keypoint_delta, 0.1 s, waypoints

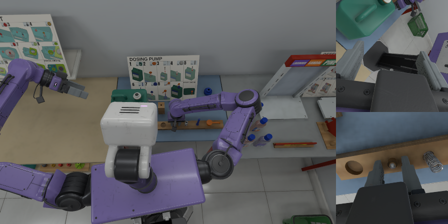R 43 1050 437, 0 100 1, 100 0 3, 33. L -369 686 433, 74 67 -1, 49 -55 -68, 94. Base. Camera 1096, 0 90 44, 100 0 0

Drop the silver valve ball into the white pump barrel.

R500500501525499499473500498 L501499501499500500499500499 B500500500
